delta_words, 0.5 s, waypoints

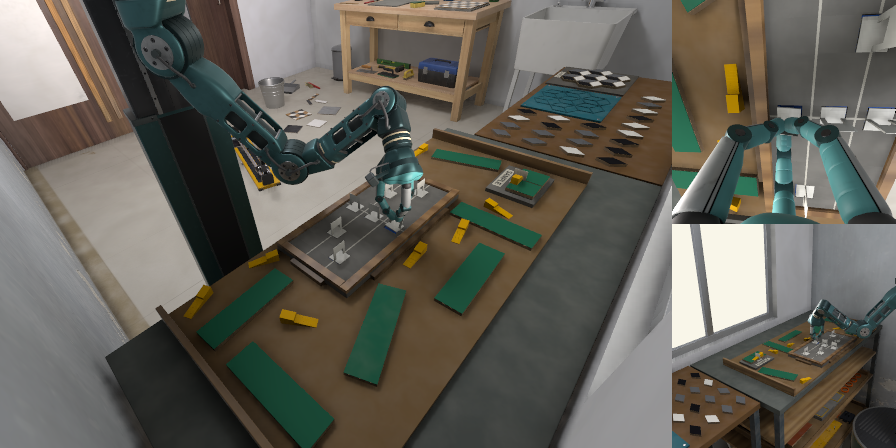R 109 497 621, -1 99 -14, -27 13 95, 1, tips 0 -7 152, 7 4 153, -10 5 152. Base. Camera 563, -4 64 77, 100 7 0

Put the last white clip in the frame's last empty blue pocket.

R left 6 down 5 tipright 8 close 1t500505497i492496496m507496497 B501500500
